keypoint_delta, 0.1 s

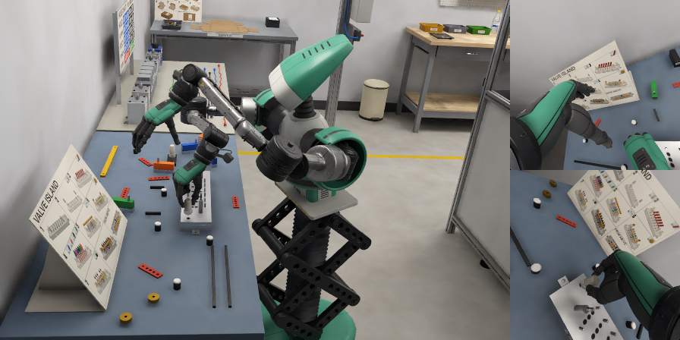R -154 807 1404, 1 100 0, -82 0 -57, 7, tips 17 31 124, 15 62 125, 6 45 63, -10 43 56, -22 42 51. L -238 595 1361, 0 100 0, 91 0 42, 96, tips 15 12 123, 21 -106 124, 4 -106 125, -13 -107 122, -28 -104 102. Base. Camera 897, 3 44 90, 100 -7 0

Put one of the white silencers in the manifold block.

R501500499493501496505501504t501515495i502484495m500500500r500500500l500500500 L500500500500500500500500500
